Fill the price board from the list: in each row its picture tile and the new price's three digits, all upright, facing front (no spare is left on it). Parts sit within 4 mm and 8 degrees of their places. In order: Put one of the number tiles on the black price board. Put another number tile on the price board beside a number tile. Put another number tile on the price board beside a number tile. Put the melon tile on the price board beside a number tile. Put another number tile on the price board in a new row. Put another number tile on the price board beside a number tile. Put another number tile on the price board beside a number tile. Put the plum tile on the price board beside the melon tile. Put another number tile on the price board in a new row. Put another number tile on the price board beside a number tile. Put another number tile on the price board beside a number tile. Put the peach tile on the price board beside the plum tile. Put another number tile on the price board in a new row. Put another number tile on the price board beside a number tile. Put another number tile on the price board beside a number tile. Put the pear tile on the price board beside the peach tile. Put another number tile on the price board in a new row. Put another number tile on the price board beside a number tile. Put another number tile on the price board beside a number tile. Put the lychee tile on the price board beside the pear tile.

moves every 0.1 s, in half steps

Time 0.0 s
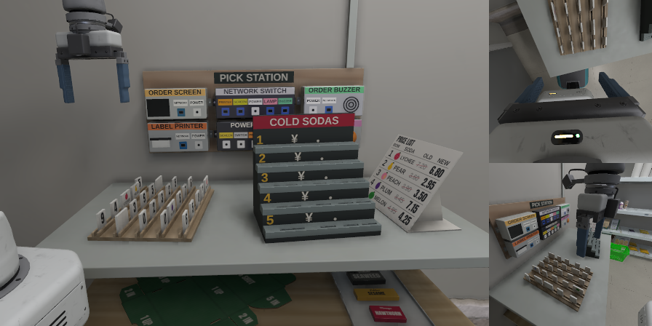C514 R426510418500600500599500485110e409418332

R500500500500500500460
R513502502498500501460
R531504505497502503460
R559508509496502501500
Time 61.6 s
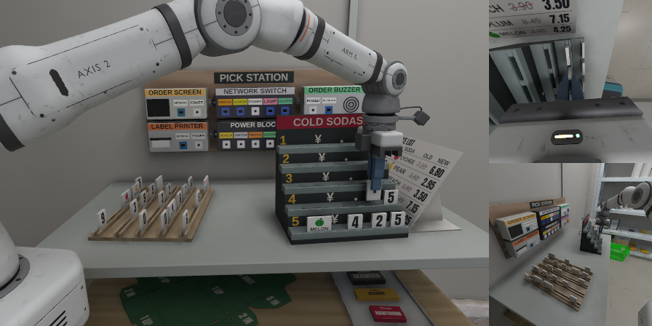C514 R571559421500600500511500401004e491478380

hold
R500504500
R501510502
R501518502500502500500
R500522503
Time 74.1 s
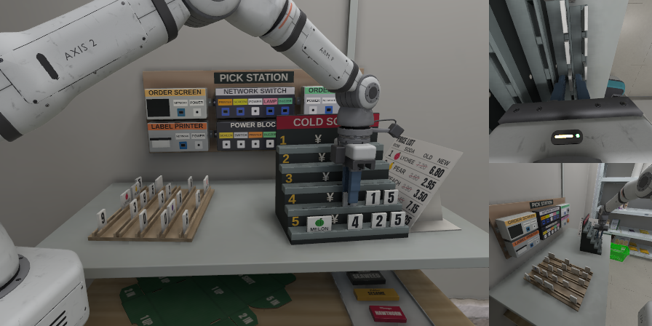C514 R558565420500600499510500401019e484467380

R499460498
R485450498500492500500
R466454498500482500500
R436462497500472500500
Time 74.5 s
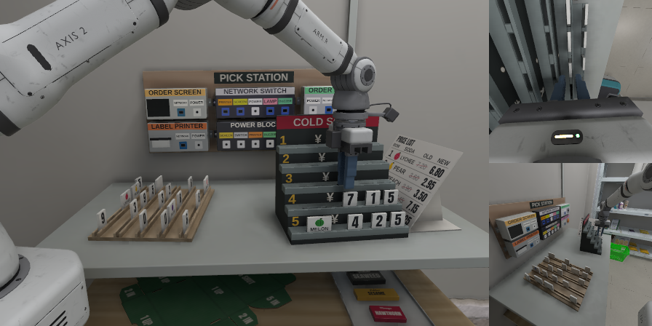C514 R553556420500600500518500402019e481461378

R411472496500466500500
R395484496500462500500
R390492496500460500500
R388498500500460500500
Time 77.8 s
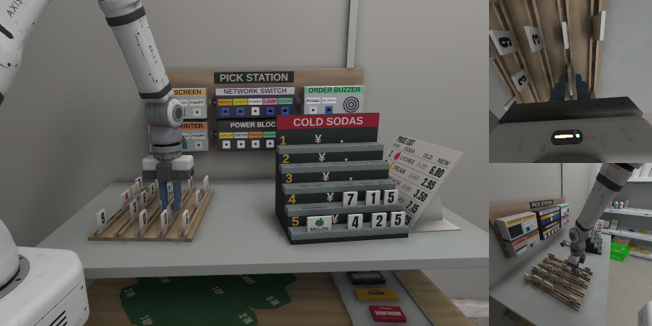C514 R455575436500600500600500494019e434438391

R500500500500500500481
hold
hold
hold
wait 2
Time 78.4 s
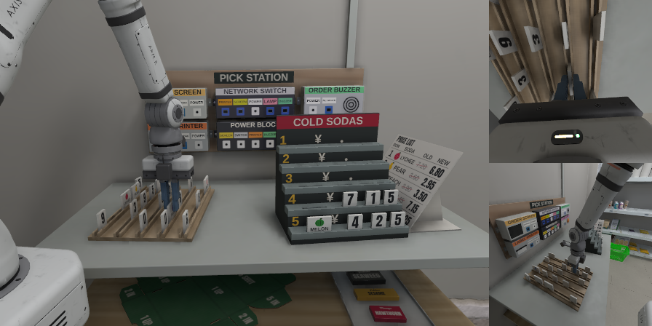C514 R455575436500600500600500494006e434438392

hold
hold
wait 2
R500480500
R502458499500502500500
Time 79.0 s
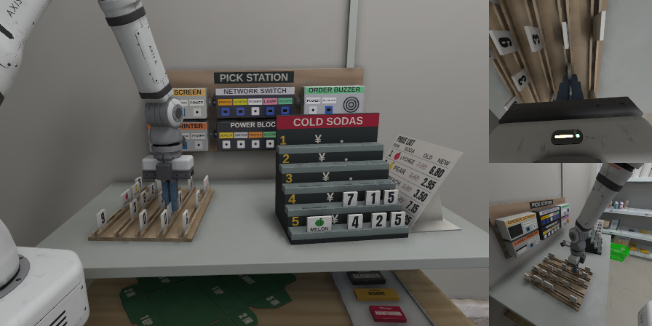C514 R455574436500600500600500494004e434437391

R505436496500508500500
R510426494500518500500
R525416489500528500500
R541416480500536500500
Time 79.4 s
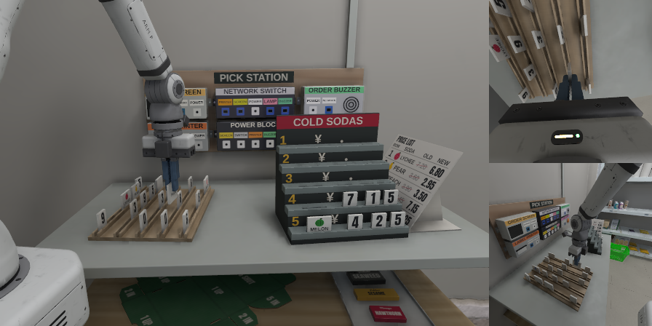C514 R457560435500600500599500483004e430430381

R561426473500538500500
R576442468498538501500
R586460464498540501500
R592474462499540498500
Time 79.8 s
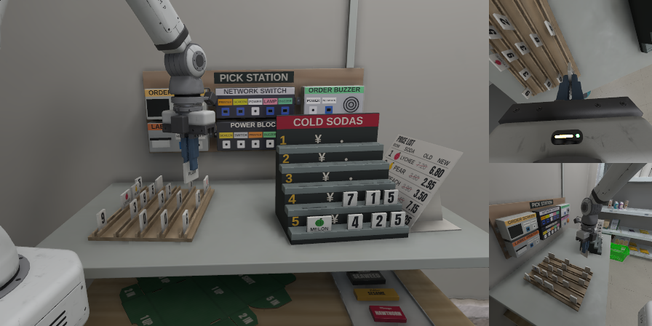C514 R471548429499600500590501457004e433427371

R596488461499540498500
R599496464499538498500
R599504467500538500500
R597508468499540498500
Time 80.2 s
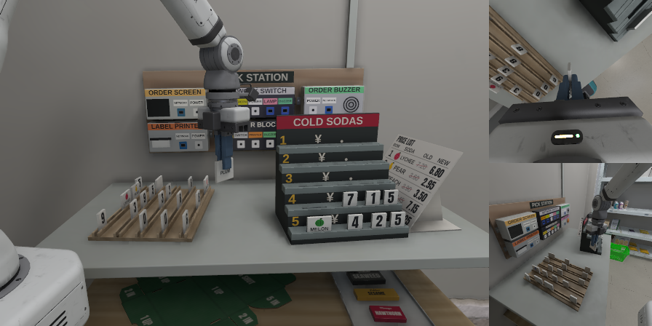C514 R491546421500600500575500434004e441428369

R598514472499540498500
R601518475499540498500
R601522478502538499500
R599526482502538499500
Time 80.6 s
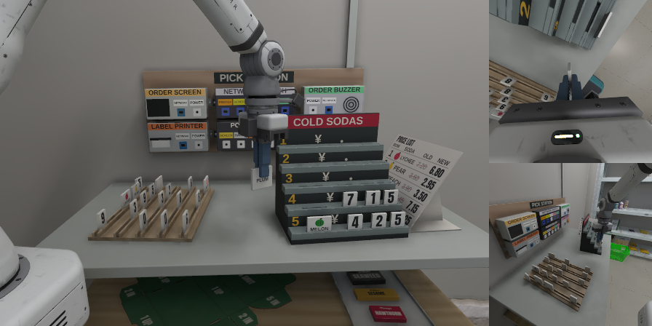C514 R511550416500600500554500416004e453434371

R598528491502540499500
R595532499499540498500
R586532510499540498500
R571528517499538498500
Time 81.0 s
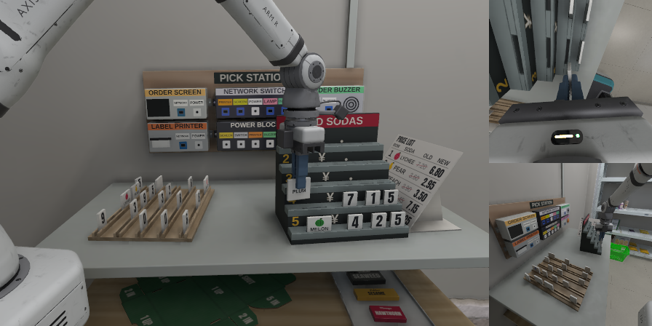C514 R530556415500600499528499404004e466444374

R553520520502532499500
R533512519502524499500
R515506511
R504502505500504500500
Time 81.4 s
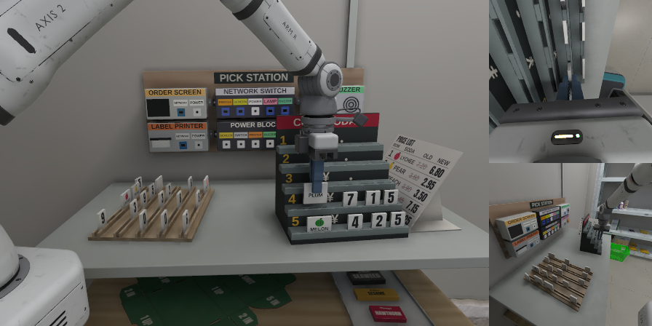C514 R538559418500600500511500401004e471450377

hold
hold
R498504501
R498512501
R498520501
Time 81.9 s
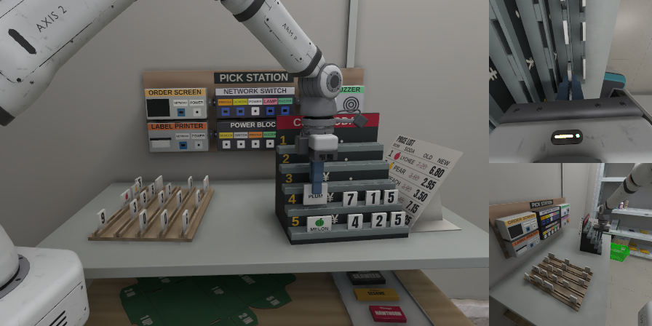C514 R538560419500600500510500401004e472450377

R499524498
R500524500
R500518500
R500510500
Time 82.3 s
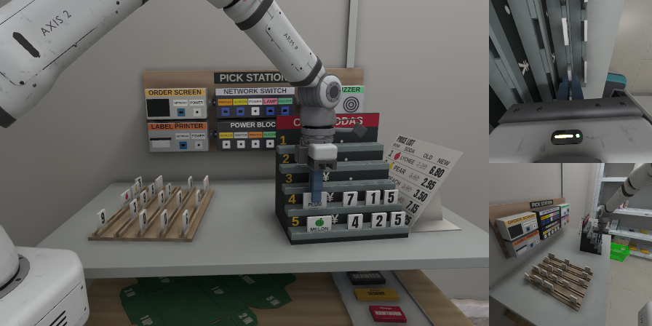C514 R538565419500600500511500401004e473452378

hold
hold
R500500500
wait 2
R500500500500502500515
hold
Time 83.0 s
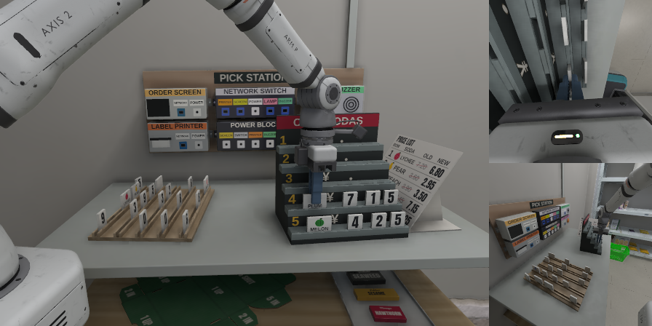C514 R538565419500600500510500400008e473453378

hold
hold
R500496500
R500478500
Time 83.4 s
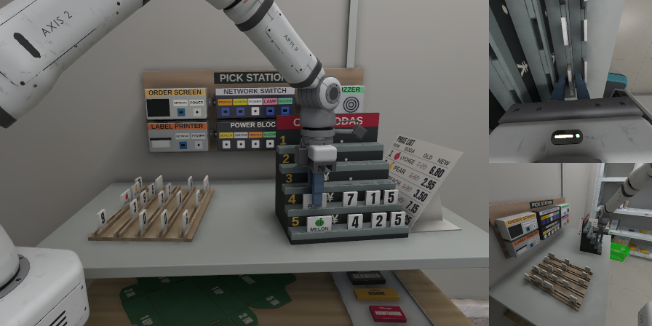C514 R538565419500600500510500400019e473453378

R497458500500498500500
R486450499500490500500
R470456500500482497500
R445468501500472497500
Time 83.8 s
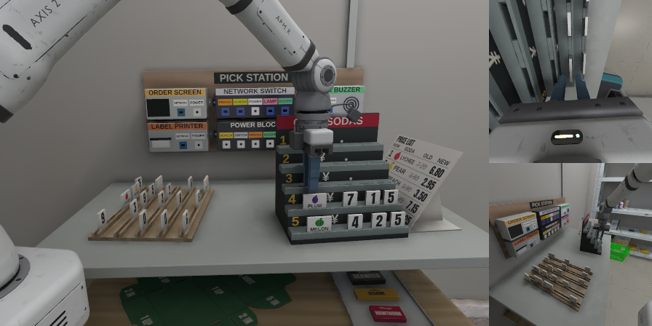C514 R534556419501600500518500402019e469447376

R422478502500464497500
R405488504500460497500
R399496503502460496500
R398502502502462496500
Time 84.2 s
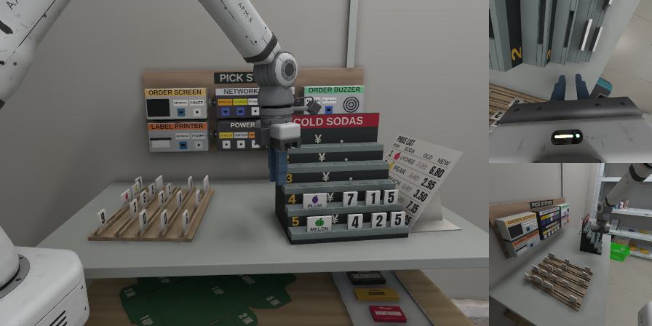C514 R515554419504600501544499410019e457438374

R398506502503462497500
R398510502502460499500
R399512503502460499500
R399512503503460497500
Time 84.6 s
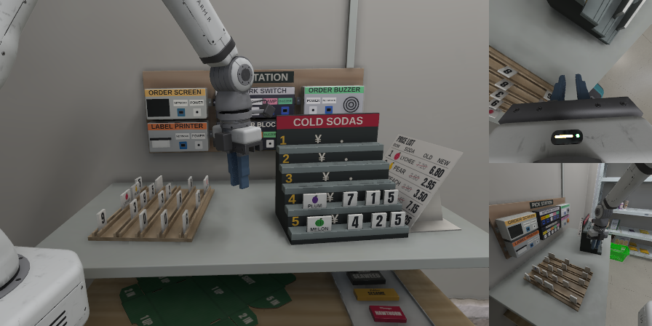C514 R494556420505600504567499426019e446432372

R398514505503462497500
R396516503503462497500
R399518503503460500500
R399518503503460500500
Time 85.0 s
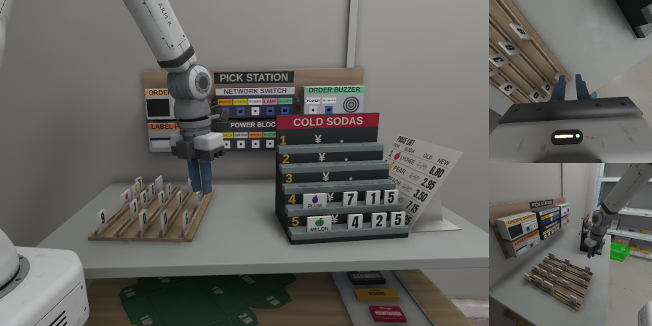C514 R473559421505600507585499447019e436428371

R399518503503460500500
R396520503504460499500
R399522503504462499500
R409522503504462499500
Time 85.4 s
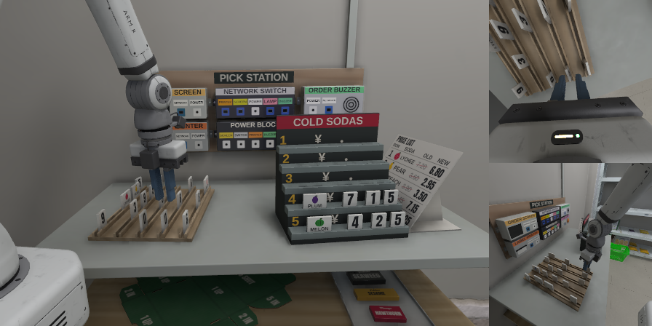C514 R453564422504599511596499472019e429426372

R422520502503462500500
R443516502504466502500
R462512502504476502500
R480506502501486502500
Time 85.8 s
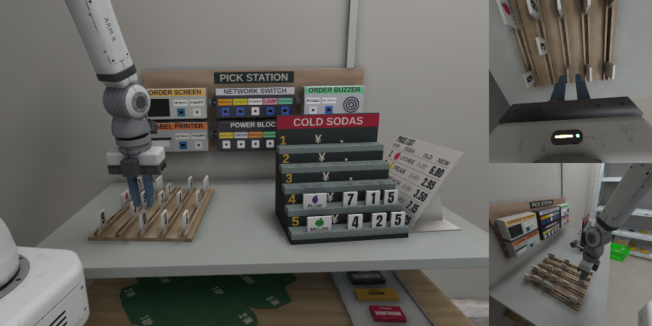C514 R442567422502599514600499493019e425426374

hold
hold
hold
hold
R500518500
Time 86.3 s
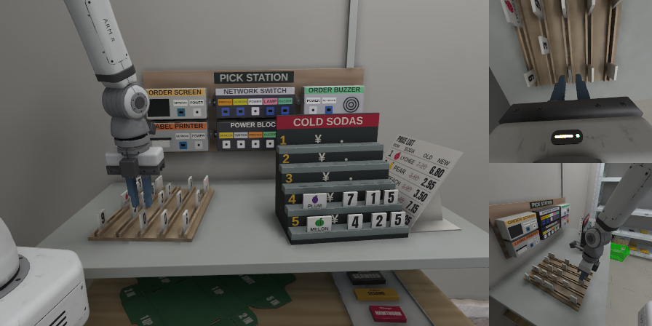C514 R442567422501599514600500494019e425426374

R498536501
R498542501
R500532500
R502520499
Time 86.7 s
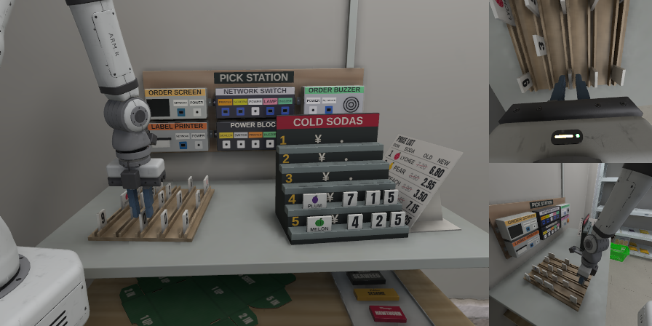C514 R442574423501599514600500494019e427430381

R500510500
hold
hold
R500500500502500499481
